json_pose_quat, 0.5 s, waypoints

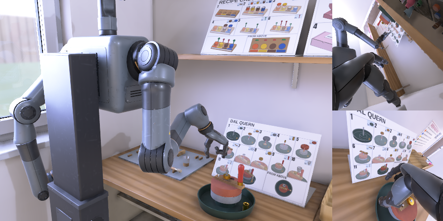R 415 -234 158, 5 12 -99, 66 -75 -6, 35, tips 17 12 123, 27 82 125, 6 44 75, -13 40 67. L 91 265 114, 88 34 32, -28 93 -22, 96, tips 17 13 122, 29 -106 123, 6 -107 125, -18 -107 121. Base. Camera -547 -792 614, 73 64 -23, 66 -75 0
{"right": {"position": [0.415, -0.234, 0.158], "rotation": [0.048, -0.934, -0.351, -0.044], "gripper": 0.035, "thumb": [0.017, 0.012, 0.123], "index": [0.027, 0.082, 0.125], "middle": [0.006, 0.044, 0.075], "ring": [-0.013, 0.040, 0.067]}, "left": {"position": [0.091, 0.265, 0.114], "rotation": [0.811, -0.172, 0.557, 0.054], "gripper": 0.096, "thumb": [0.017, 0.013, 0.122], "index": [0.029, -0.106, 0.123], "middle": [0.006, -0.107, 0.125], "ring": [-0.018, -0.107, 0.121]}, "base": [0.000, 0.000, 0.000]}

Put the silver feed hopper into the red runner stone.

{"right": {"position": [0.478, -0.116, 0.110], "rotation": [0.128, -0.801, -0.575, -0.105], "gripper": 0.034, "thumb": [0.017, 0.012, 0.124]}, "left": {"index": [0.029, -0.106, 0.124]}}
